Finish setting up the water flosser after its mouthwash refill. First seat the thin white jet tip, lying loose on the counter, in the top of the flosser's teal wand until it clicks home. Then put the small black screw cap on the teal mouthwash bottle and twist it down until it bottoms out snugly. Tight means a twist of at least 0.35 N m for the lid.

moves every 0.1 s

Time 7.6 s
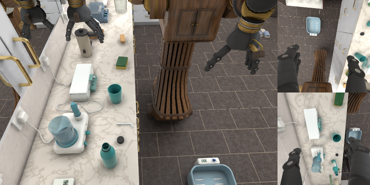C550 R439620433500600500600500505126t500425645i523574647m500574647r477574647e434583516 L577610373500600500400500495126t500576645i523426647m500426647r477426647e605581448

hold
Ri500503499r500503499
Ri500511495r500511495
Ri500517491r500517491
Ri500519489r500519489
Ri500514491r500514491
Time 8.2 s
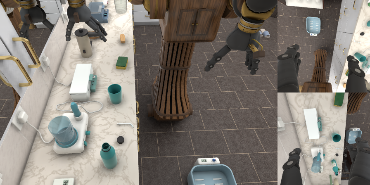C550 R439620433500600500600500505126t500425645i523591638m500574647r477591638e434583516 L577610372500600500400500495126t500576645i523426647m500426647r477426647e605581448

Ri500512491r500512491
Ri500509493r500509493
hold
Rt500501500i500504497m500499500r500504497
R508493501497495503500t500509500m500491500
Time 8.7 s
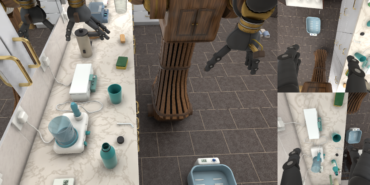C550 R439620433500600500600500506126t500425645i523602629m500573647r477602629e434583516 L577610372500600500400500495126t500576645i523426647m500426647r477426647e605581448

R519484501493487507500t500512500m500488500
R528480501489479511500t500511500m500489500 L501499501
R533484501487472515500t500509499m500490499
R531498494487468517500t500508499m500489499
R525515484489466518500t500507500m500489500
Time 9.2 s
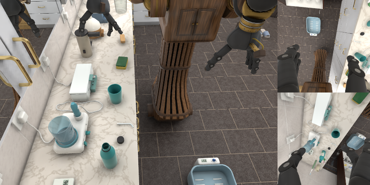C550 R453613432482595476586527544100t500439645i523603629m500556647r477603629e435582522 L577609373500600500400500495126t500576645i523426647m500426647r477426647e605582447

R519531473491468516500t500506500m500488500
R515542465493472512500t500507500m500487495
R511542467496479508500t500508500m500488492
R508537475498486505500t500509500m500487485e495543478
R507532481498489503500t500509499m500489488e498551478
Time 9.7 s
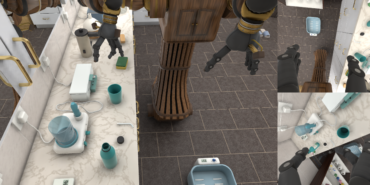C550 R461635414479587455548549573068t500449645i523603629m500535636r477603629e428608510 L577610372500600500400500495126t500576645i523426647m500426647r477426647e605582447

R507536481499490502500t500509496m500489492e501548481
R506546479500490502500t500509493m500490497e504550484
R507553477500489501500t500509490m500489499e510562483
R510554478501488501500t500513487m500495500e517569483 Le500496502
R510545476501487500500t500511490m500495500
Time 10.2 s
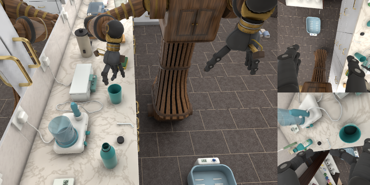C550 R465660403486587452531550581041t500463636i523603629m500522631r477603629e433641500 L576610372500600500400500495126t500576645i523426647m500426647r477426647e605581448

R508528470500485499500t500509493
R503515464500484499500t500507497
R492510456502488499500t500506500
R484511451505492500500t500508501
R489523456511494500500t500506499i500499501m500494497r500499501
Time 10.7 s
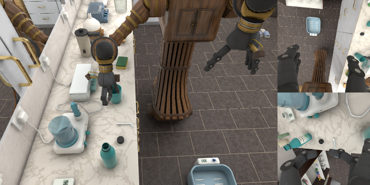C550 R463672379501590457510543590026t500476629i523602629m500519631r477603629e454667478 L576610372500600500400500495126t500576645i523426647m500426647r477426647e605581448

R499536465516495500500t500503500i500500499m500499500r500500499
R514542476519495500500t500502499i500499501m500495498r500499501
R524543486520494501500t500506497i500495504m500490495r500495504
R526539495518494501500t500501500i500501499m500502501r500501499
R523533501515494501500i500501499m500505502r500501499
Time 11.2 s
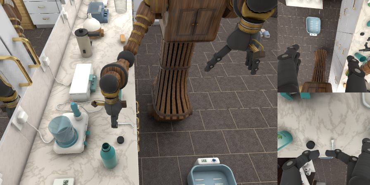C550 R474695370505600491499509600015t500480628i523600631m500513628r477600631e481669455 L577610372500600500400500495126t500576645i523426647m500426647r477426647e605581448

R515526506511496500500
R508520507506498500500t500499501
R504512505503500500500
hold
hold
hold
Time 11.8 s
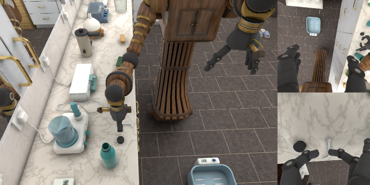C550 R477703373505600500496500600022t500479629i523602629m500519630r477602629e486671453 L577610372500600500400500495126t500576645i523426647m500426647r477426647e605581448

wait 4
R499499501
hold
hold
hold
R500504503
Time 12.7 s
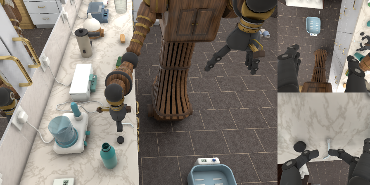C550 R477702373505600500496500600022t500479629i523602629m500519630r477602629e486671453 L577610372500600500400500495126t500576645i523426647m500426647r477426647e605581448

R499508506
R498512509
R498514510
R499513506
R500511503
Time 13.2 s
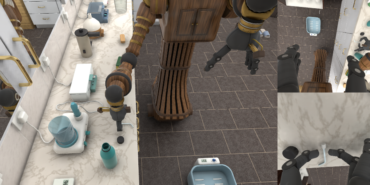C550 R476709376505600500496500600022t500479629i523602629m500519630r477602629e484675458 L577610373500600500400500495126t500576645i523426647m500426647r477426647e605581448

R500509501
R500508501
R500507501
R500509501
hold
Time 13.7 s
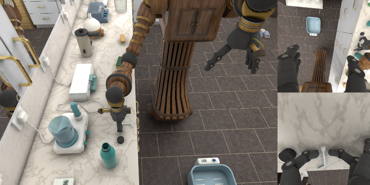C550 R476711377504600500496501600022t500479628i523603629m500519629r477602629e484676459 L577609373500600500400500495126t500576645i523426647m500426647r477426647e605581448

Rm500500502
Rt500500502
hold
Rt500504502m500498502
R500505500t500504501m500496501
R500501501
Rt500503501m500496501
Rt500503501m500496501
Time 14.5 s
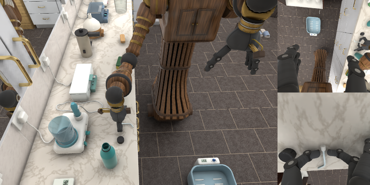C550 R476711377505600500496500600015t500483628i523603629m500515630r477602629e484676459 L577610372500600500400500495126t500576645i523426647m500426647r477426647e605581448

R500501501m500496501
Rt500503500m500495500
Rt500504500m500495500
Rt500504500m500495500
Rm500495500
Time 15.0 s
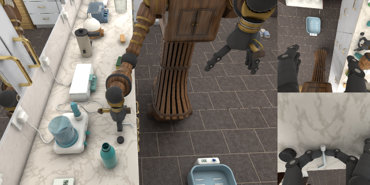C550 R476711377505600500496500600006t500486629i523603629m500510630r477602629e484676459 L577610372500600500400500495126t500576645i523426647m500426647r477426647e605581448

Rt500504500m500495500
Rt500499500m500499500
Rt500501499i500498502m500497498r500499501
Rt500502498i500494505m500495497r500494505
hold
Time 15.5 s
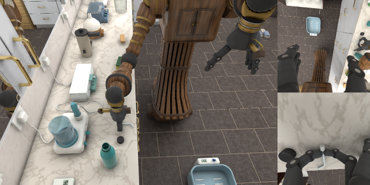C550 R476711377505600500496500600001t500488628i523602630m500507630r477601630e484676459 L577610373500600500400500495126t500576645i523426647m500426647r477426647e605581448

Rt500503498i500494505m500495497r500494505
Ri500494505r500494505
Ri500494505m500495498r500494505
R500496499t500503499i500494505r500494505e500497501 L500495500e500495500
R500488499e500489501 L500487500e500487500
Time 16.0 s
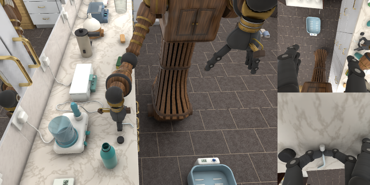C550 R476711377505600501496499600000t500488628i523599632m500506630r477597634e484675458 L577609373500600500400500495126t500576645i523426647m500426647r477426647e605580448

R500480500t500504499i500494505r500493505e500482501 L500479500e500485498
R500475501i500493505m500495497e499479501 L500475501e500482498
R500475501e500478500 L500475501e500479500
R500479501i500495503m500494497r500497502e500479500 L500478500e500479500
R500485500i500495503r500497502e501482501 L500485499e500477502
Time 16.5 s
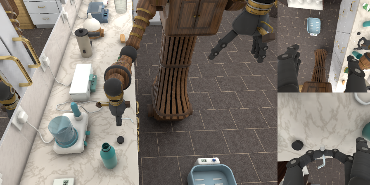C550 R476698377505600500496500600000t500489629i523589640m500506630r477589640e484663459 L577596373500600500400500495126t500576645i523426647m500426647r477426647e606569447

Ri500495503
hold
Ri500496502
hold
hold
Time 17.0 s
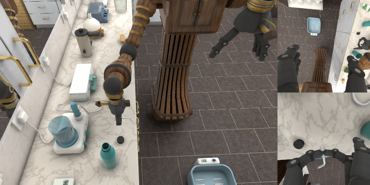C550 R476696377505600500496500600000t500489629i523583643m500506630r477586642e484661459 L577595372500600500400500495126t500576645i523426647m500426647r477426647e605566448

R499492499498500500500t500505498i500498501m500493496r500501499
R498486496496500500500t500507496m500489493 L500499501
R495485492493499499500i500498501
R492486490489499499500t500507496r500498501 L500499502
R489488487484499498500t500505497m500493496
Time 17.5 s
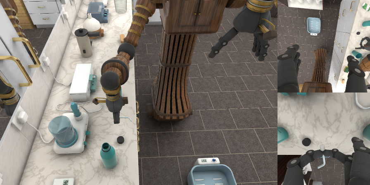C550 R474690373505599489495511599000t500489629i523581644m500505630r477587641e481660460 L576595373500600500400500496126t500576645i523426647m500426647r477426647e605565448

R490490481479498496500t500503498i500504498m500495497r500500499 L501499500
R491491478476498495500i500507496r500502498
R492490479473498494500i500508495r500504497
R495487483472498492500
R497485487473499490500
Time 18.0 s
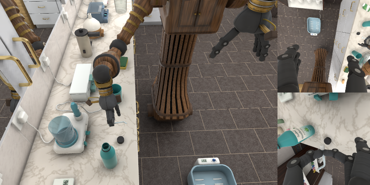C550 R470685361516583447496554584000t500489629i523588640m500505630r477588640e468663474 L577595372500600500400500495126t500576645i523426647m500426647r477426647e606566448

R498485490474501488500t500504498i500501500m500493496
R498487493474503487500t500505497i500498501m500492495r500499501
R498488494475505485500t500506497i500497502m500491495r500497502
R497487496477507482500m500490494r500496503
R494485497478509481500t500506496i500496502r500495503
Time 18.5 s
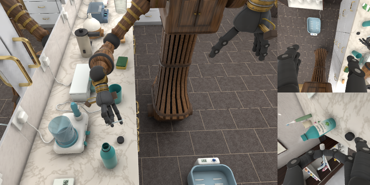C550 R469676356528544414521584550000t500489629i523587641m500505631r477587641e458664491 L576595372500600500400500495126t500576645i523426647m500426647r477426647e605565448

R492484498479511480500t500507496i500496502m500489493r500495503
R491482498480513479500i500495502m500488492
R490480499480515478500i500495503r500496502
R488479500481516478500
R485478501483517478500
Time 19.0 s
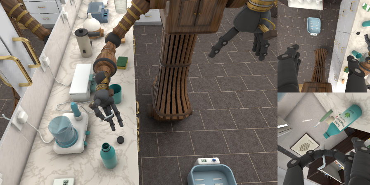C550 R462665355512499401562578507000t500490629i523581644m500505631r477581644e460668498 L576595373500600500400500495126t500576645i523426647m500426647r477426647e605565448

R482479503484518478500i500497501r500498501
R480481505486519479500
R477484507487520480500
R474486509488521480500
R472486512489522480500
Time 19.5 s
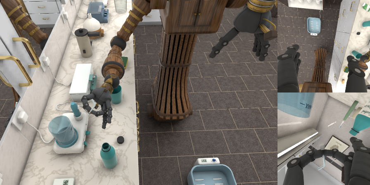C550 R449655358471477407582544463000t500490629i523578645m500505631r477579645e467674498 L577595372500600500400500495126t500576645i523426647m500426647r477426647e606565448

R471488514491523481500 L500499501
R470491517493524482500
R471493519494525483500
R474496521495524484500
R477498522496523486500 L500499501
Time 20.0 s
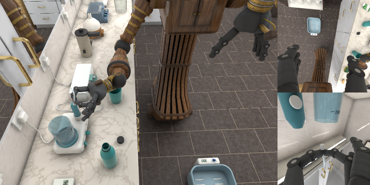C550 R432651368427484434565511425000t500490629i523578645m500505631r477579645e473676491 L577595372500600500400500495126t500576645i523426647m500426647r477426647e605565448

R483504520498520488500
R489509516499515491500
R493513510499510494500
R497514505499506497500
R499509503 L500499500
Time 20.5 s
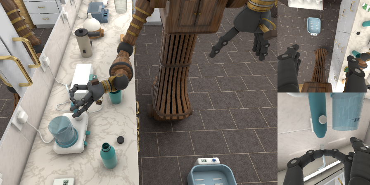C550 R426657376411495455545500411000t500490629i523578645m500505631r477579645e478677487 L577595373500600500400500495126t500576645i523426647m500426647r477426647e605564449

R499503502
hold
hold
R500502500501500497500
R499504499502500495500
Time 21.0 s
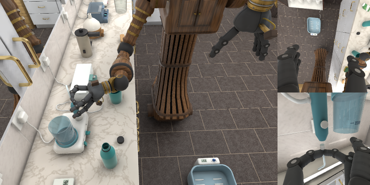C550 R425659376411496455545500411000t500490629i523578645m500506631r477579645e478677487 L577595373500600500400500495126t500576645i523426647m500426647r477426647e605566448

R499504499502500496500
R500504500 L500500500
R500503501
R500502500
R500501500
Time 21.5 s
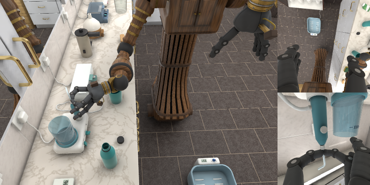C550 R425661376411501455545500411000t500489629i523578645m500506631r477579645e478677486 L577595372500600500400500495126t500576645i523426647m500426647r477426647e605566448

hold
R500501501
R500501501 L500499502
R500502501
R501503499
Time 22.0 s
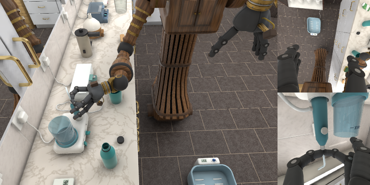C550 R425662376411501455545500411000t500489629i523578645m500506631r477579645e478677487 L576594373500600500400500495126t500576645i523426647m500426647r477426647e605566448

hold
R500504499
hold
hold
L499500500
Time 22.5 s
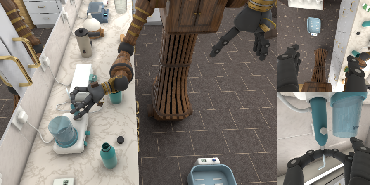C550 R425662376411501455545500411000t500489629i523578645m500506631r477579645e478677486 L577594373500600500400500495126t500576645i523426647m500426647r477426647e606566447

R499504501
hold
hold
R499506500t500509495i500501499m500484488
R499508500t500514491i500503499m500477481r500501499
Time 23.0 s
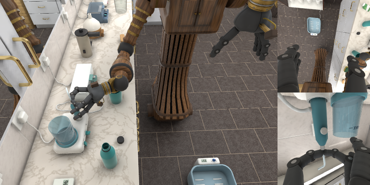C550 R425662376411500455545500411000t500490629i523578645m500506631r477579645e478677487 L577595373500600500400500495126t500576645i523426647m500426647r477426647e606565448

R500510500t500517488i500502499m500473475
R499513500t500518488i500501500m500472475r500499500
R499515500t500518487i500498501m500472474
R499516500m500472476
R498517500 L497501498
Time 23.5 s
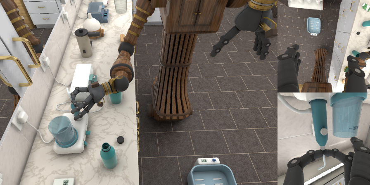C550 R426662376411499455545499411000t500490629i523579645m500506631r477579645e478677487 L577594373500600500400500495126t500576645i523426647m500426647r477426647e605565448

R498518500
hold
hold
R498514500
R498509500
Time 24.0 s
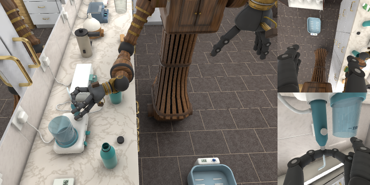C550 R426662376411500455545499411000t500490629i523578645m500506632r477578645e478677487 L578594374500600500400500495126t500576645i523426647m500426647r477426647e606565448

R497506499
R498502499 Le500500501
R499499500
R499498501 L500499501
R500497501
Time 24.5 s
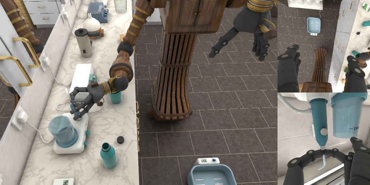C550 R425662376411502455545500411000t500490629i523578645m500506632r477578645e478676487 L576595373500600500400500495126t500576645i523426647m500426647r477426647e605566448

Le500499501
R501499500 L501499500
hold
R500499500
hold
R500501501
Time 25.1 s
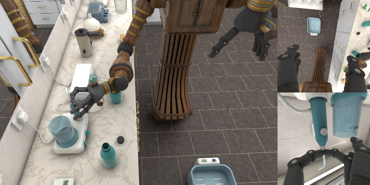C550 R425662376411501455545500411000t500490629i523578645m500506632r477578645e478677487 L577595372500600500400500495126t500576645i523426647m500426647r477426647e605566447

R500503501
hold
hold
R500501500
hold
